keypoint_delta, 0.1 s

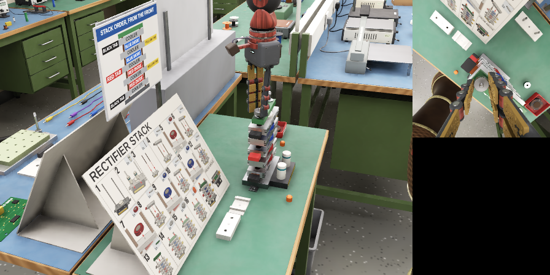R 128 463 1018, 0 100 0, -41 0 91, 28. Camera 703, -1 48 88, 100 2 0

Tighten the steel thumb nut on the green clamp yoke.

R499500500479499480522499518
